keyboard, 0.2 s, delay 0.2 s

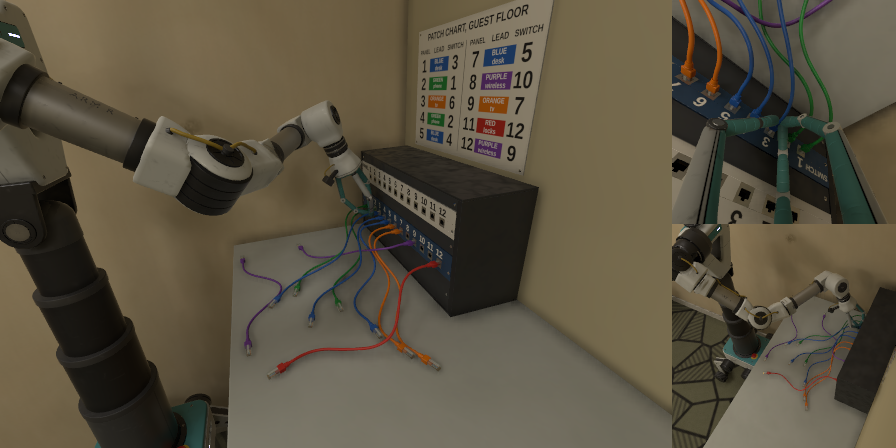R 73 340 857, 38 91 17, -42 0 91, 1, tips 0 -15 198, 3 -2 199, -3 0 199. Base. Camera 1262, -3 40 92, 100 6 0

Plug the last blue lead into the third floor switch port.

> d1 z70
